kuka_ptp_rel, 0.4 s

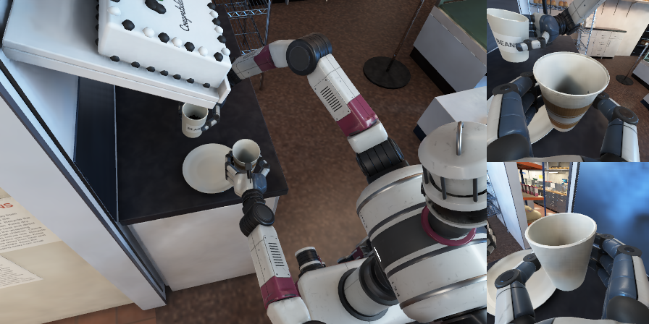R joints 154 51 -33 75 68 -84 -53, 565 -545 147, 71 69 -14, 70 -69 19, 67, tips 0 -47 145, 23 39 147, 0 37 147, -23 36 146. L joints 99 -9 81 81 -28 -7 29, 431 -380 115, -10 -97 -22, -99 11 1, 64, tips 0 41 145, 23 -41 147, 0 -40 147, -23 -40 146. Torso joints 178. Camera 592 173 952, -15 -54 -83, -97 23 3

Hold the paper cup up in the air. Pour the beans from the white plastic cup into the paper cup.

R: PTP_REL {A1 4.53, A2 -5.38, A3 4.60, A4 9.67, A5 3.21, A6 5.08, A7 -14.24}
R: GRIP(52.1)
L: PTP_REL {A1 2.11, A2 -0.32, A3 -1.34, A4 -6.47, A5 1.94, A6 1.06, A7 2.22}
L: GRIP(48.5)
L: SET_thumb({thumb_x 0.0, thumb_y 0.7, thumb_z 0.7})
L: SET_middle({middle_x 0.0, middle_y -1.2, middle_z 0.5})
